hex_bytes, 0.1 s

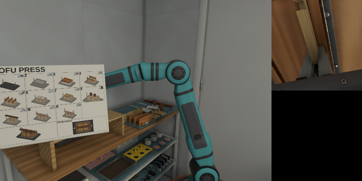R -332 435 964, -3 100 2, 77 3 -64, 8. Base. Camera 489, 0 22 98, 100 -1 0

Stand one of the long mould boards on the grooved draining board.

803801808800800800D28800800800
